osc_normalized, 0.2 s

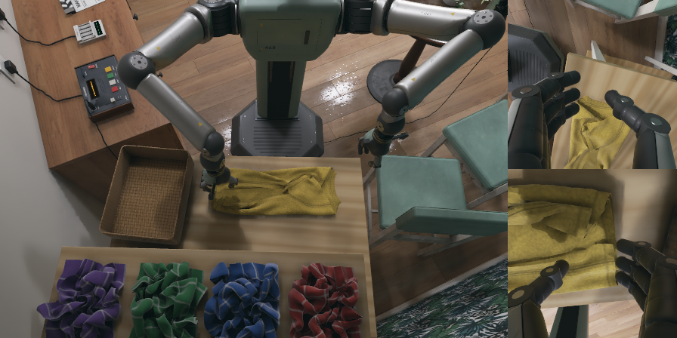R 531 -234 802, 1 -1 -100, -7 -100 1, 57, tips 0 -38 145, 23 37 146, 0 36 146, -23 37 146. L 451 292 881, 2 1 -100, 98 17 2, 30, tips 0 25 145, 23 -23 147, 0 -23 146, -23 -23 146. Base. Camera 958 -72 2008, -38 -3 -93, -2 100 -3

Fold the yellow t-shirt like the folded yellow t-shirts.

[0.006, -0.002, -0.014, 0.002, 0.006, 0.059, 0.08, 0.000, 0.000, 0.000, 0.000, 0.000, 0.000, 0.000, 0.000, 0.000, 0.000, 0.000, 0.000, -0.002, 0.111, 0.001, -0.006, 0.027, -0.001, 0.51, 0.000, 0.000, 0.000, 0.000, 0.000, 0.000, 0.000, 0.000, 0.000, 0.000, 0.000, 0.000, 0.000, 0.000, 0.000]
